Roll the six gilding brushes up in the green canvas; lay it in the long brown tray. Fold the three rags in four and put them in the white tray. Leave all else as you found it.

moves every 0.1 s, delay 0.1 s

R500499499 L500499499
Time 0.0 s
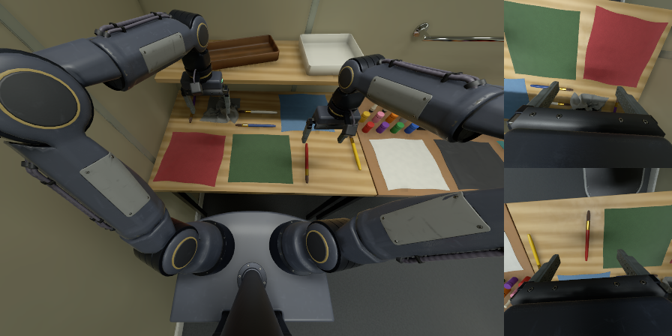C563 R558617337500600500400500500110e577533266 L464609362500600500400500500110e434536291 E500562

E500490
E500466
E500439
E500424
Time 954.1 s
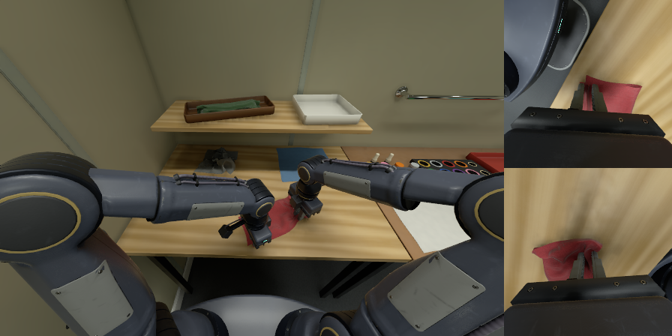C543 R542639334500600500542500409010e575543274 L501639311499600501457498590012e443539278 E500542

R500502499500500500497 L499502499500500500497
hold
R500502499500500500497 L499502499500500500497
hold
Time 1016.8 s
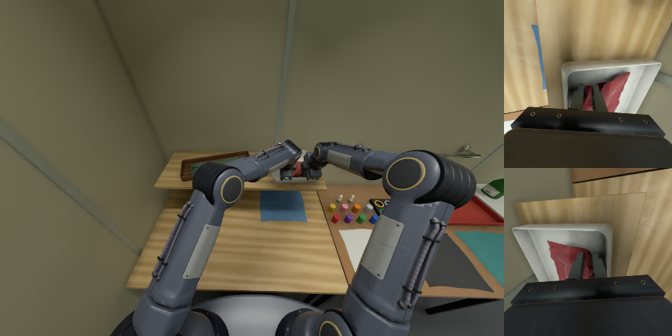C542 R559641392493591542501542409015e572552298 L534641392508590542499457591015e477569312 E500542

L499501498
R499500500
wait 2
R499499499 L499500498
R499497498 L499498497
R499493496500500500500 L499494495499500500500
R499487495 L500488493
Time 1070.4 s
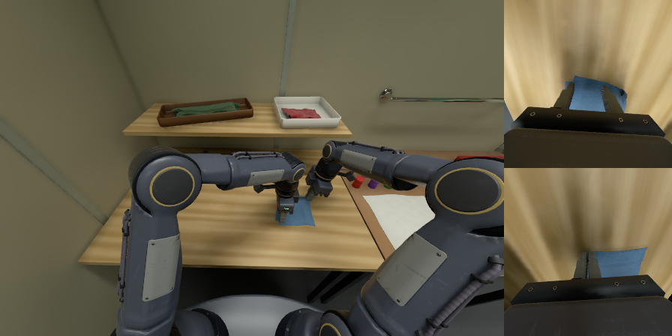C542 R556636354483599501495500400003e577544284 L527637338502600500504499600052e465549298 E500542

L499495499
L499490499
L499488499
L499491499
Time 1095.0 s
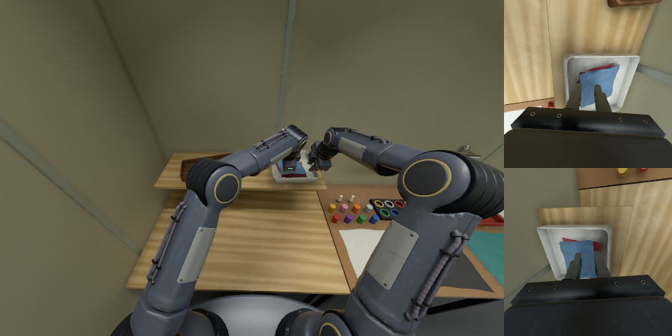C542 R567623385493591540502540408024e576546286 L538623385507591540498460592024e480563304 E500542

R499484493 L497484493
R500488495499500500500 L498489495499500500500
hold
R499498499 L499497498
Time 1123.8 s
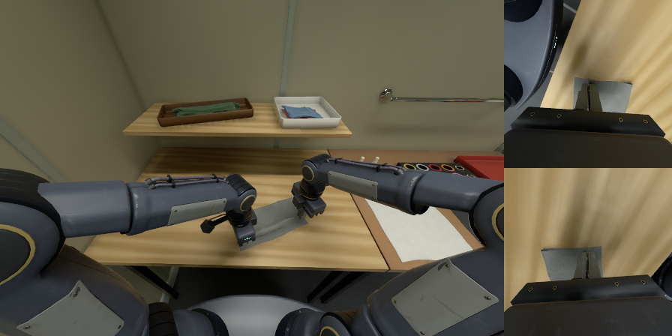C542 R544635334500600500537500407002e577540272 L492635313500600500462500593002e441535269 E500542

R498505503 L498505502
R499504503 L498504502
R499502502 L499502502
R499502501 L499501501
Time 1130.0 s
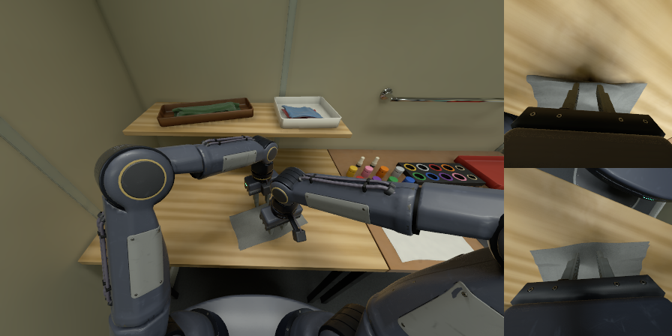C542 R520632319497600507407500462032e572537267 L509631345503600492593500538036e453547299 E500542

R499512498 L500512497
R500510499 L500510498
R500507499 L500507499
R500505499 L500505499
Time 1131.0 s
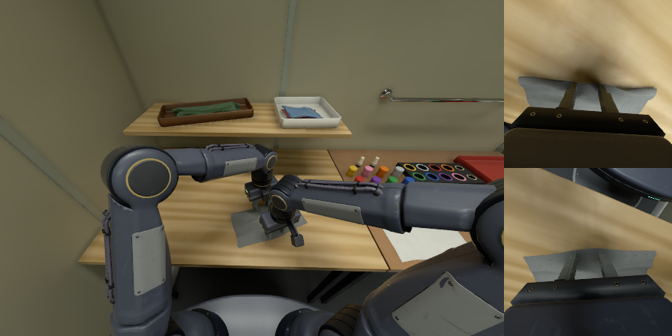C542 R520637319497600507408500462040e570538270 L510637344503600492593500538040e454549300 E500542

hold
R500504499500500500497
hold
R500504499500500500497
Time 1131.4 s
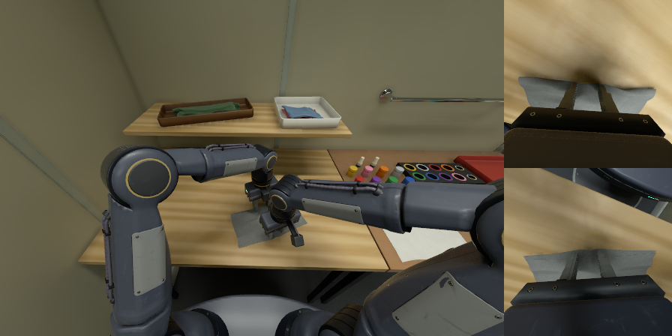C542 R520637319497600507408500462035e570538270 L510637344503600492593500538037e454549300 E500542

L499502499500500500497
R500504499500500500497
L499502499500500500497
R500504499500500500497
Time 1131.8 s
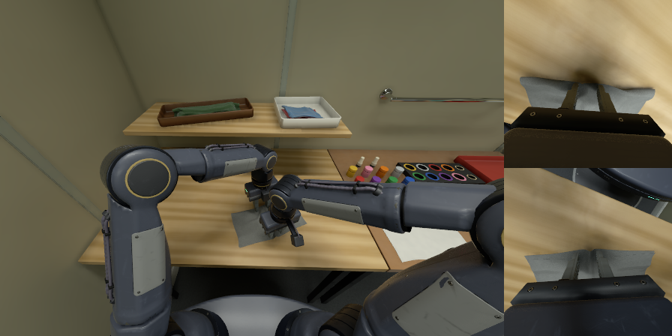C542 R520637319497600507408500462031e570538270 L510637344503600492593500538032e454548300 E500542

L500502499500500500497
R500504499500500500497
L500502499500500500497
R500504499500500500497
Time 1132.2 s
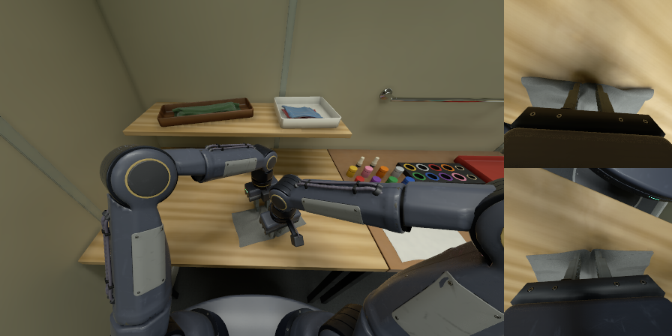C542 R520637319497600507408500462026e570538270 L510637344503600493593500538027e454548300 E500542

L500502499499500500497
R500504499500500500497
L499502499500500500497
R500504499500500500497
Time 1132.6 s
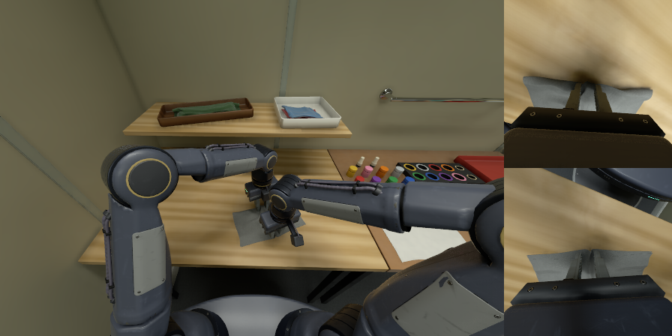C542 R520637319497600507408500462021e570538270 L510637344503600492593500538022e454549300 E500542

L499502499500500500497
R500504499500500500497
L500502499500500500497
R500504499500500500497
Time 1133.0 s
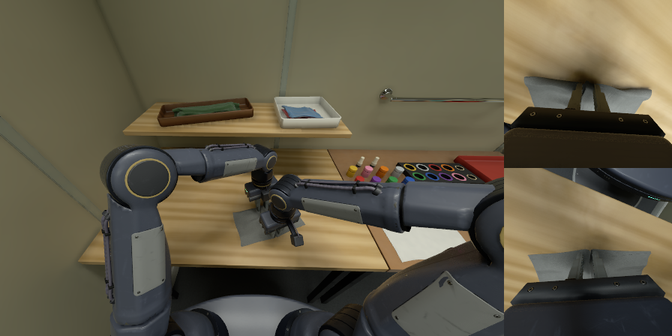C542 R520637319497600507408500462016e570538271 L510637344503600493593500538018e454548300 E500542

L499502499500500500497
R501504499500500500497
L500502499499500500497
R500504499500500500497
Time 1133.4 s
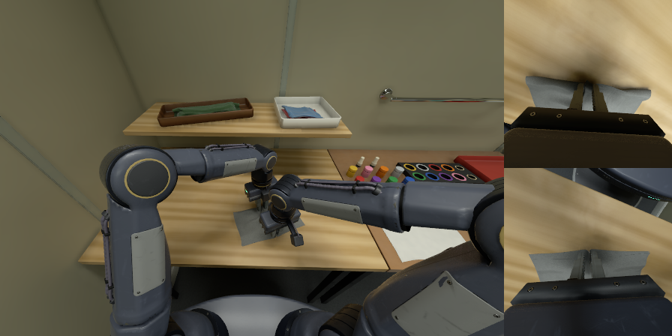C542 R520637320497600507408500462011e570538271 L509637344503600493593500538013e454548300 E500542

L500502499500500500497
R500504498500500500497
L499502499500500500497
hold
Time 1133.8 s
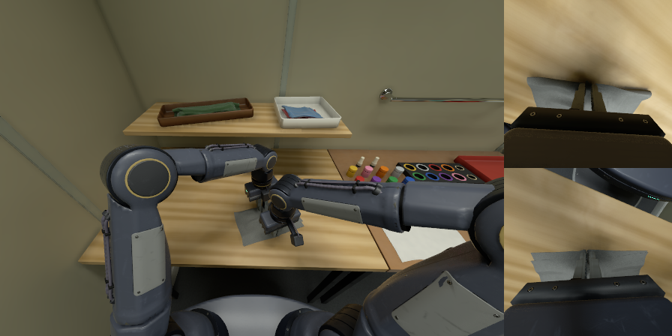C542 R519637320497600507408500462004e570538271 L510637344503600493592500538008e454548300 E500542

L499502499500500500497
hold
hold
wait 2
R501504498500500500497 L500502499500500500497
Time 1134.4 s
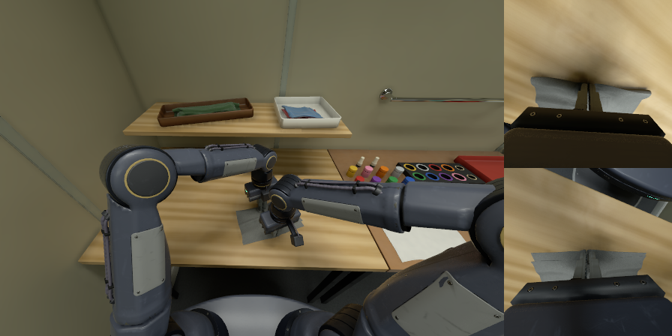C542 R519637320497600507408500462004e570538270 L510637344504600492592500538003e454548300 E500542

hold
hold
hold
hold
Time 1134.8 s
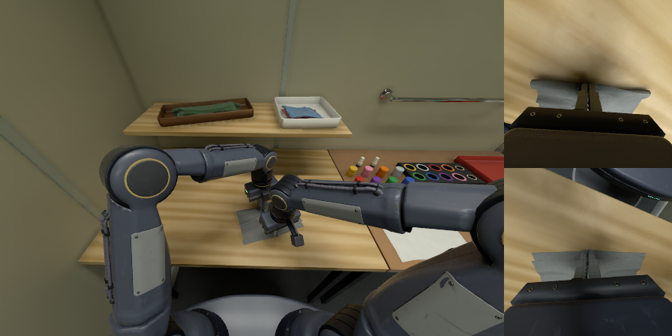C542 R520637320497600507408500462002e570538270 L510637344504600493592499538002e454548300 E500542

hold
R501502498 L499499500
R501498498 L499496500
R500493498 L500490500
R500487498 L500486499
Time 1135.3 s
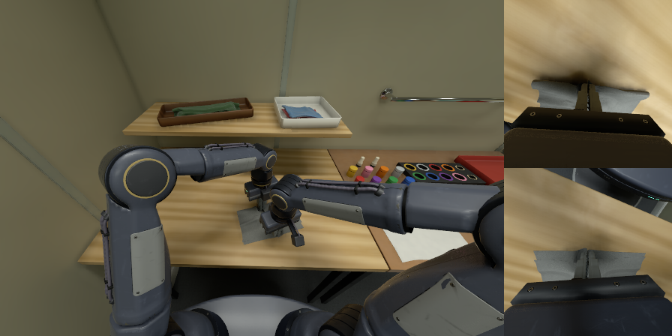C542 R520636319497600507408500462002e571538269 L510635344504600492593500538002e454548299 E500542

R500484498 L500483499
R500484499 L500483500501500500500
R499484499 L499484500
R500485498 L499485499501500501500
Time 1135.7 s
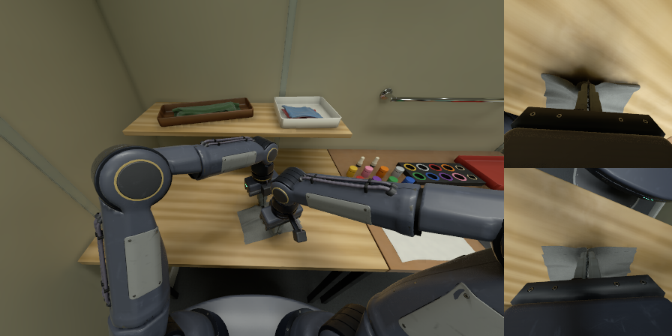C542 R520629319497600507408500462002e572537266 L510629344504600493593499538002e453547297 E500542

R500487499 L499487499
R500491499 L500490500
R500494499 L500494500
R500496499 L500496500
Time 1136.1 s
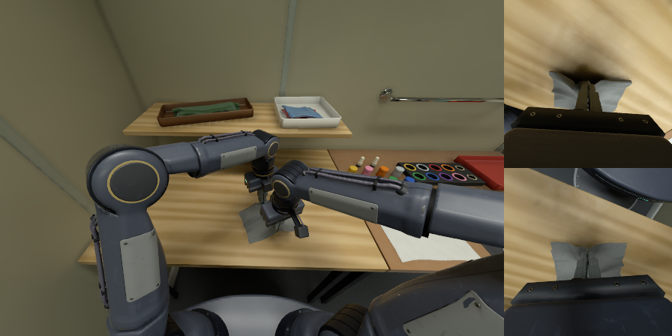C542 R520625319497600507408500462002e573537264 L510625344503600493593500538002e452546296 E500542

hold
R500499499
L499499499
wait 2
R500496499 L500497500
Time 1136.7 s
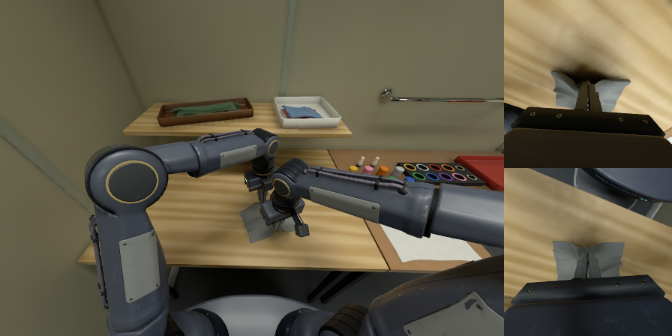C542 R520625319497600507408500462002e573537264 L509624344503600493593500538002e452546296 E500542

R500492499 L500493500
R499487498 L499487499
R499483498 L499482499
R500480499 L499480499
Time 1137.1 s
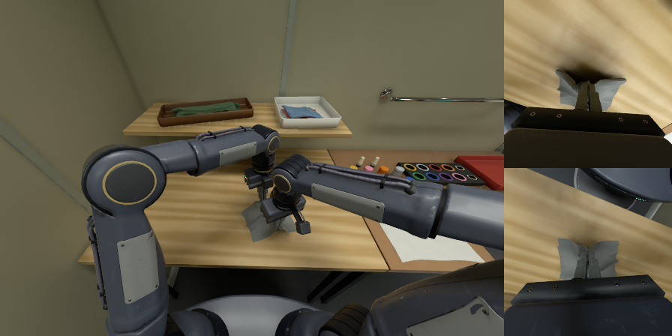C542 R520620319497600507408500462002e574537262 L509619344503600493593500538002e452545295 E500542

R500478499 L500478500
R501475499500499500500 L500475500501498500500
R502474500500496500500 L500473500501496500500
R506474501500494499500 L501473500500494500500
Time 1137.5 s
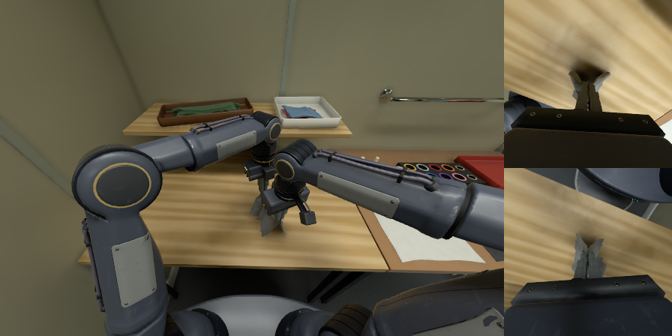C542 R520611319497600507408500461002e575537260 L510610344503600494592500540002e452544294 E500542

R510476503500493499500 L503475501500492500500
R513482505500489500500 L505482501500489500500
R515491506500486499500 L506490501501485499500
R518496509500484499500 L507496501501483499500
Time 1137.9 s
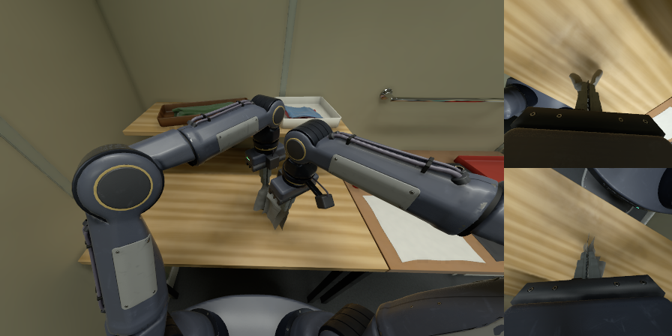C542 R526602322496600507416500446002e577538257 L512601345505600495583499555002e454544292 E500542

R521496511501482499500 L509497501501482499500
R525497514501481499500 L511497502501481499500
R527498515501481499500 L512497502501481499500
R527498516501481499500 L513498501501481499500
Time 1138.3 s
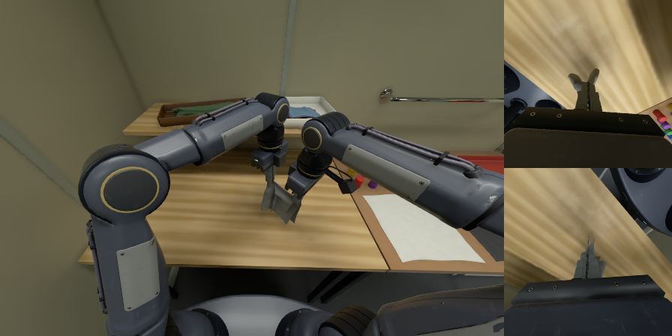C542 R534601327495600506431501428002e577538256 L515600346507600497568497573002e456543292 E500542

R527498516502481498500 L514499501501481499500
R525499515502481498500 L514499501501482499500
R524500515502481499500 L514499501502482499500
R523500516503481499500 L515500500503482499500
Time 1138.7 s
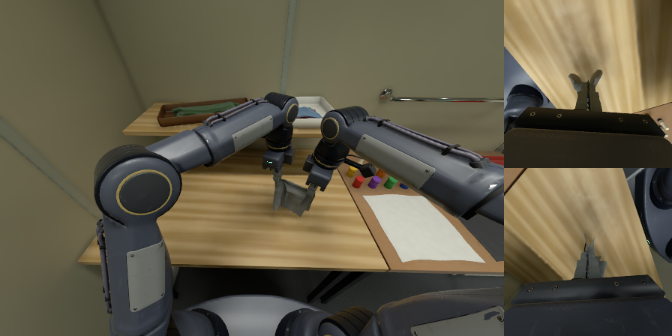C542 R547600335495600507457504410002e578538257 L522600346509600501542495590002e461544291 E500542

R524500516503481499500 L517500500503481499500e516500494
R522500516503482498500 L517500501503482500500
R520500515503484498500 L516500500502484500500
R517500513502486499500 L513500500502487499500
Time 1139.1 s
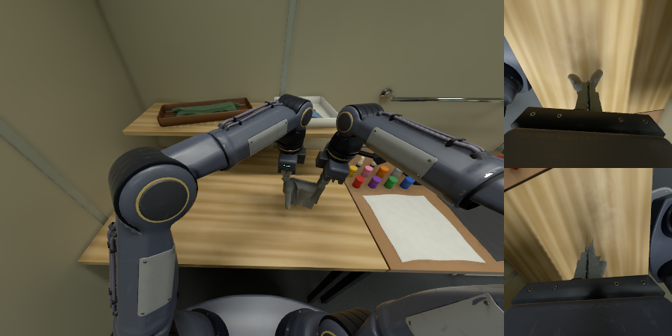C542 R556601342494599510482509402002e577538260 L530600347508599507517491598002e468544289 E500542

R513500509502489500500 L511499499502490499500
R509500506502492499500 L507500499501492500500
R506500504501495499500 L505500499501495500500
R502499502
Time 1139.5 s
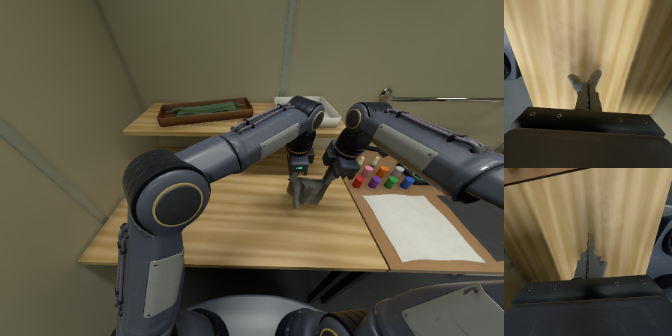C542 R561601345493599511495511401002e577538262 L534600347508599510505489599002e471545289 E500542

hold
hold
hold
hold
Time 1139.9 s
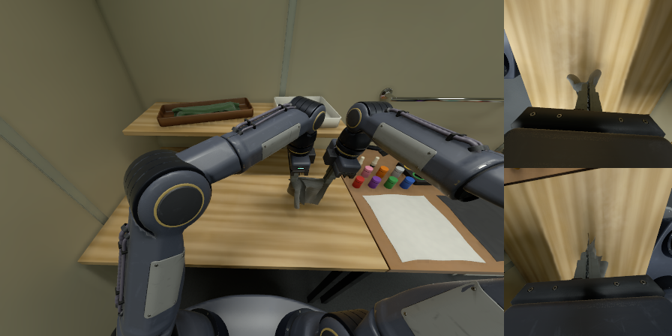C542 R561601345493599511495511401002e578538262 L534600347508599510505489599002e471545289 E500542

hold
hold
hold
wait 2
R500499500503500500500 L499499501503499500500
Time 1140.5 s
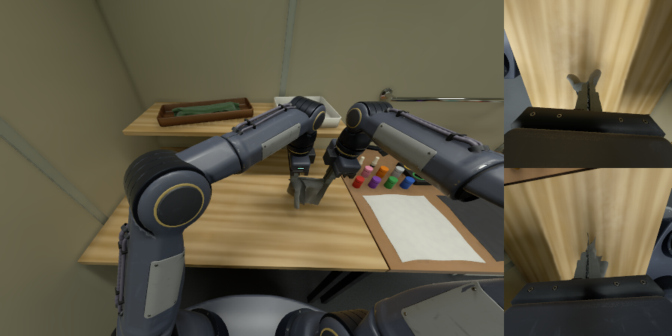C542 R561601345493599511495511401002e578538262 L534600347508599510505489599002e471545289 E500542

R500499502507500499500 L499499502506500500500
R500499503511500499500 L499499502511500499500
R499499504514500499500 L499499504514500499500
R499499505516500499500 L499499505517500499500
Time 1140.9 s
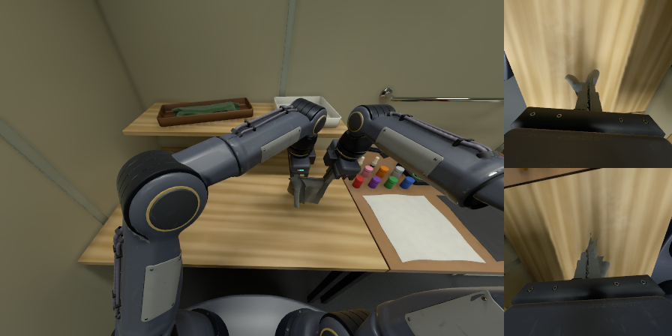C542 R561601347494597522495522403002e578538255 L534600348509597522505478597002e469542284 E500542

R500499506517500499500 L499499506518500499500
R500499507518500499500 L499499507518499499500
R500499506518500499500 L499499507518499500500
R500499506518500499500 L499499506518500500500
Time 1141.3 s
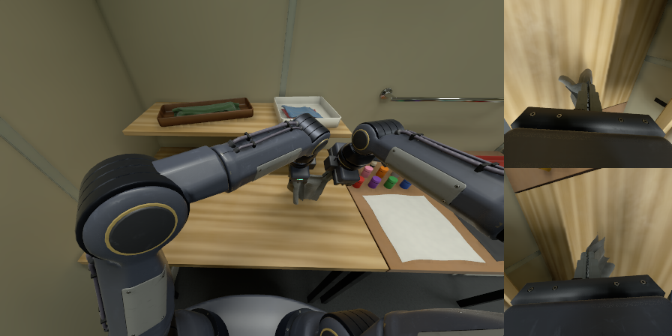C542 R561601350495589546495546411002e579539246 L534600351509589545504454589002e467539277 E500542

R500499506518500499500 L499499505518500499500
R500499506517500499500 L499499505517500499500
R500499505516500499500 L499499505515500499500
R500499504513501499500 L499499504512500499500
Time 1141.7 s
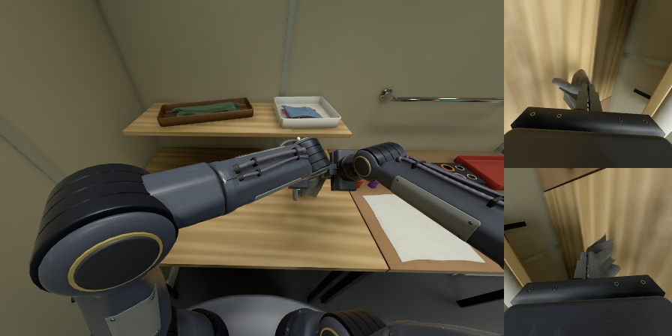C542 R561601353496574567496567425002e580540238 L535600354510574566504433574002e467537270 E500542

R500499503510501499500 L499499503510500500500
R499499501507500500500 L499499502507500500500
R499500500505500500500 L499499501505500500500
hold
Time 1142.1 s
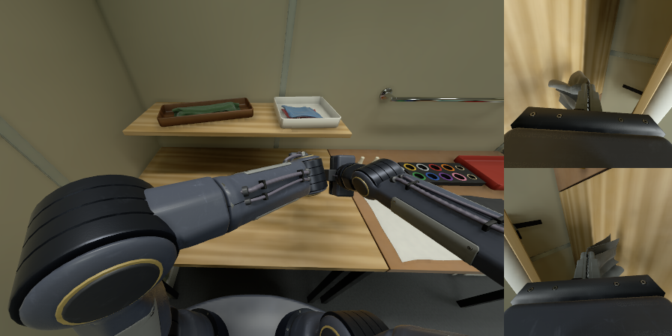C542 R562601354496565576496576435002e579540236 L535600356511565575503424565002e469537267 E500542

hold
hold
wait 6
R500497499 L498498499
R500493499e499493500 L498494499e502494498
